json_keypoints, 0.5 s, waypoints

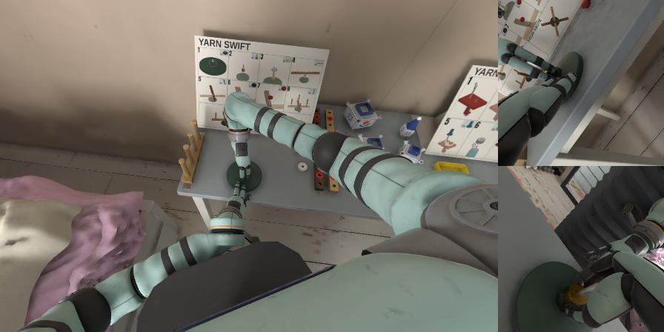R 431 -139 40, 0 -1 -100, -96 26 0, 19, tips 10 26 104, 19 58 105, 3 57 105. L 322 -68 -2, 9 11 -99, -86 51 -3, 27, tips 46 -87 63, 24 -123 77, 3 -131 83. Base. Camera 110 -17 671, 46 -20 -87, -33 -94 4
{"right": {"points": [431.0, -138.1, 160.3, 450.3, -144.0, 40.4, 412.4, -133.7, 40.2], "thumb": [9.5, 25.5, 103.9], "index": [18.9, 57.9, 105.0], "middle": [3.3, 56.9, 105.3]}, "left": {"points": [310.9, -81.2, 117.0, 302.1, -56.2, -2.3, 342.4, -79.8, -1.1], "thumb": [46.1, -87.5, 62.7], "index": [23.5, -122.6, 77.3], "middle": [3.5, -131.1, 82.8]}, "base": [0.0, 0.0, 0.000]}

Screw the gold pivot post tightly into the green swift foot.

{"right": {"points": [432.7, -138.2, 160.1, 444.2, -142.8, 40.1, 421.6, -133.9, 40.1], "thumb": [17.6, 49.7, 93.9], "index": [17.3, 40.5, 99.3], "middle": [4.4, 44.9, 101.3]}, "left": {"points": [313.9, -82.3, 113.7, 309.4, -59.7, -5.1, 335.9, -75.3, -5.1], "index": [22.0, -120.7, 80.3], "middle": [5.5, -123.0, 91.9]}, "base": [0.0, -0.1, 0.000]}
